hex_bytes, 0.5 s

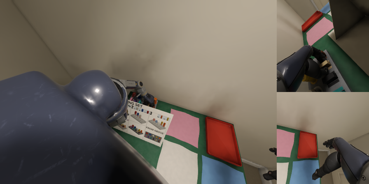R 484 424 0, 0 100 0, 79 0 62, 96, tips 15 -12 123, 21 106 124, 4 106 125, -13 107 122, -28 104 102. L 94 752 424, 2 100 -5, -89 4 45, 18, tips 15 -30 124, 24 -64 125, 6 -63 125, -10 -41 64, -22 -40 58. Base. Head 52 52. Camera 800, 0 79 61, 100 0 0

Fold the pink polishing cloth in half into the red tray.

8008008008008008000008008008008008008008008008008008008008008008008007F363E7E17E07D7BC28018358008007D58008007CF7FE80080D80F80680D811800800800800800
